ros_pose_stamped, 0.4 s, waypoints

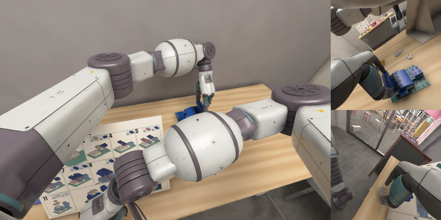R 242 190 56, -1 -1 -100, -47 88 0, 23, tips 21 28 153, 22 88 155, 9 54 93. L 774 -73 93, -1 -1 -100, 91 42 -1, 36, tips 22 -20 153, 22 -97 154, 9 -55 79. Base. Head 11 46. Camera 226 15 595, 68 13 -72, 19 -98 0
right_pose: {position: {x: 0.2419, y: 0.1895, z: 0.0562}, orientation: {x: 0.243, y: -0.970, z: 0.003, w: 0.006}}
right_gripper: {position: 0.0230}
right_thumb: {thumb_x: 0.0214, thumb_y: 0.0278, thumb_z: 0.1531}
right_index: {index_x: 0.0222, index_y: 0.0880, index_z: 0.1547}
right_middle: {middle_x: 0.0085, middle_y: 0.0544, middle_z: 0.0928}
left_pose: {position: {x: 0.7743, y: -0.0731, z: 0.0933}, orientation: {x: -0.538, y: -0.843, z: 0.007, w: 0.002}}
left_gripper: {position: 0.0360}
left_thumb: {thumb_x: 0.0215, thumb_y: -0.0195, thumb_z: 0.1530}
left_index: {index_x: 0.0216, index_y: -0.0968, index_z: 0.1543}
left_middle: {middle_x: 0.0087, middle_y: -0.0551, middle_z: 0.0794}
base: {forward: 0.0000, left: 0.0000, turn_left: 0.000}
head: {pan: 0.189, tilt: 0.807}

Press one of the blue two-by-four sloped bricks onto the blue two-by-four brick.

right_pose: {position: {x: 0.2421, y: 0.1904, z: 0.0553}, orientation: {x: 0.243, y: -0.970, z: 0.003, w: 0.005}}
right_gripper: {position: 0.0233}
right_thumb: {thumb_x: 0.0210, thumb_y: 0.0275, thumb_z: 0.1534}
right_index: {index_x: 0.0217, index_y: 0.0885, index_z: 0.1543}
right_middle: {middle_x: 0.0087, middle_y: 0.0544, middle_z: 0.0936}
left_pose: {position: {x: 0.7770, y: -0.0767, z: 0.0853}, orientation: {x: -0.539, y: -0.842, z: 0.002, w: 0.000}}
left_gripper: {position: 0.0215}
left_thumb: {thumb_x: 0.0242, thumb_y: -0.0488, thumb_z: 0.1470}
left_index: {index_x: 0.0255, index_y: -0.0679, index_z: 0.1483}
left_middle: {middle_x: 0.0087, middle_y: -0.0551, middle_z: 0.0793}
base: {forward: 0.0000, left: -0.0001, turn_left: 0.000}
head: {pan: 0.186, tilt: 0.808}
